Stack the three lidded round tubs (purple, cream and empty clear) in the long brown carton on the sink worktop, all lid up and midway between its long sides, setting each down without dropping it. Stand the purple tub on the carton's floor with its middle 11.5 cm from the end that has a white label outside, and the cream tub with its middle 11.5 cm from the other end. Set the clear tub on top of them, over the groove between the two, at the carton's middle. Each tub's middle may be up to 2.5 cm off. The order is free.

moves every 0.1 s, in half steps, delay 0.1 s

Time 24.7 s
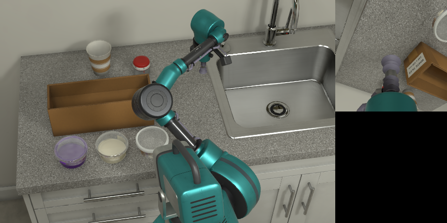C548 R523796562500600500440500420040e485767503

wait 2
R506498501501498498500
R513498499e499506506
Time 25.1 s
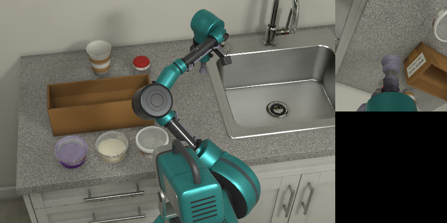C548 R523796562500600500440500420040e485767503

R522496501501496494500e499510513
R530494500500492491500e499514517
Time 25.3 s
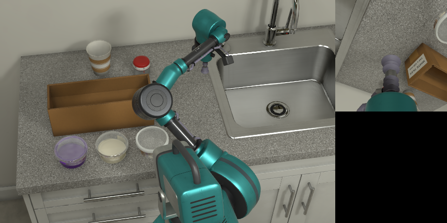C548 R525796562501600501441501419040e485768503

R538490499500490489500e500516520
R544488495499490487500e500520524
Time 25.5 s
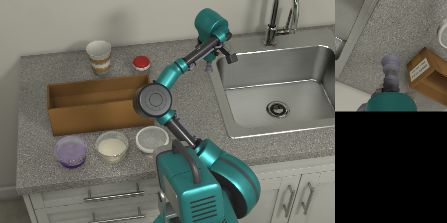C548 R528795562505600501444503417040e485769505

R549484493499488482500e499524526
R554478491498484479500e500528530
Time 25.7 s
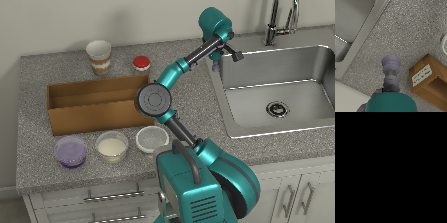C548 R533793562510599501448506415040e485771508

R557474486495482476500e502530534
R555468481492482473500e502538536
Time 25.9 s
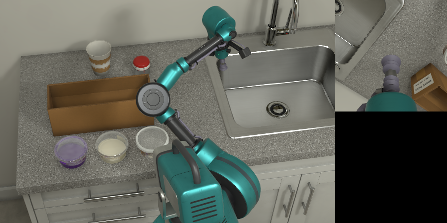C548 R540791560518598501454510412040e485774511

R552460477491480470500e504544539
R547454473489478466500e506548540
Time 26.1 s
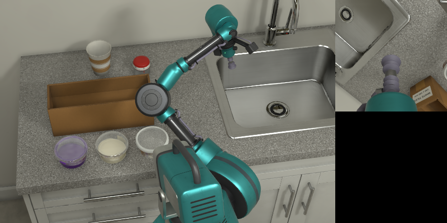C548 R545787558529596500462512408040e485778515

R537448466484478462500e508552541
R526442461478476460500e511554540
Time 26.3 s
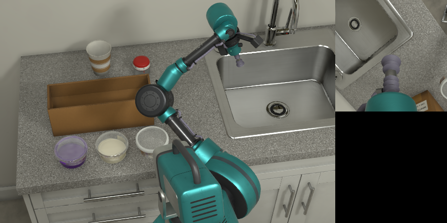C548 R550781555541591499471512405040e486783519

R512438459473476457500e513556539
R494436456468478455500e515564540
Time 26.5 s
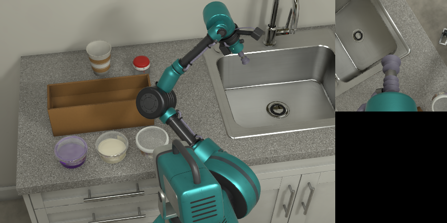C548 R553775550555583496482507402040e487789524

R474438456462478452500e521566538
R453442457456480452500e524572535
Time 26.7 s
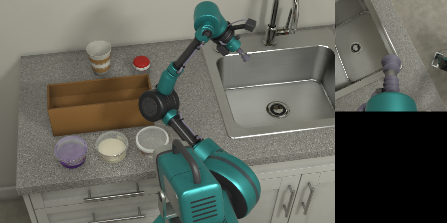C548 R551768545569572491490497401040e489795528

R433448459450486449500e529574533
R416462463453496448500e536576531
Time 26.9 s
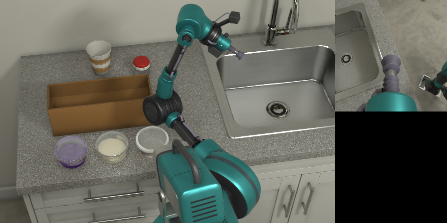C548 R545761540582555486496481402040e491803531

R400478464469512442500e543576530
R385494464498532431500e551574527
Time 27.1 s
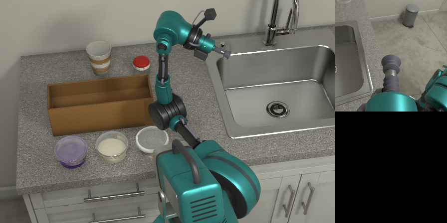C548 R535757536591534478490467406040e495811535

R371516465528544418500e559570524
R365540460556546403500e569568522
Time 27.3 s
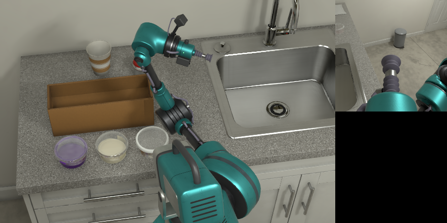C548 R522757532594509466469476408040e500819538

R366566447583544386500e572558519
R373586437600540378500e572546515
